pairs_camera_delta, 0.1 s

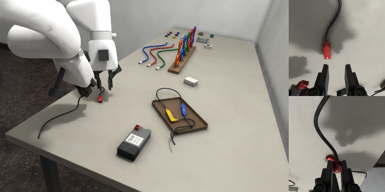R -198 -24 677, 8 62 78, -90 -29 32, 13. L -143 -46 743, 4 98 21, 96 -9 26, 26. Camera 417, 10 -86 -50

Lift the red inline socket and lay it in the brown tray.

R: position x=+0 y=+0 z=+0 grip=-13 | L: position x=-20 y=-2 z=+5 rotation rx=-1.1 ry=-1.3 rz=+2.1
